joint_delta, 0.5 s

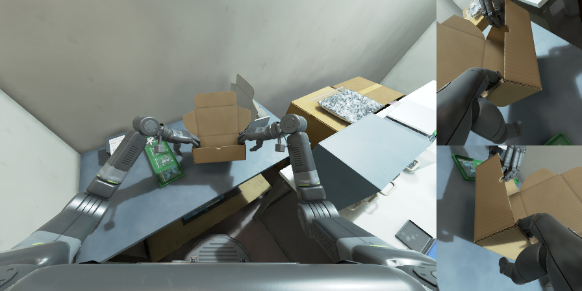R joints 29 14 -8 94 53 -91 -47, 488 -140 142, 7 10 -99, 39 91 12, 36, tips 16 33 122, 22 80 126, 6 88 127, -10 99 121, -28 77 109. L joints 34 29 -28 95 65 -80 -35, 475 142 131, 1 -3 -100, -40 91 -4, 60, tips 15 -19 124, 22 -91 125, 6 -97 125, -10 -103 120, -27 -83 109. Torso joints 396. Base. Head 0 50. Camera 66 1 664, 64 0 -77, 0 -100 0

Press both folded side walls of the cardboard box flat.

R501501503494508502494484t500490503i499491500m498483498r498488502l500497500 L502500500496504501496489t500509501i499508500m498515500r498521501l500497500 B500500500
